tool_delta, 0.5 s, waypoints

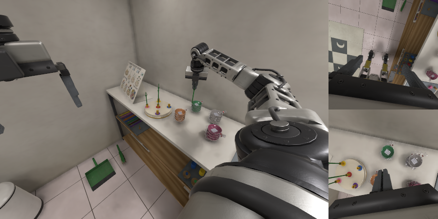R 183 263 617, 13 93 35, 95 -1 -32, 2. L -247 131 179, 0 100 0, 71 0 71, 110. Base. Head -45 35. Camera 504, 0 57 82, 100 0 0

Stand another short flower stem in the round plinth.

R500501499501501500498 L499499499500500500500 B556500500
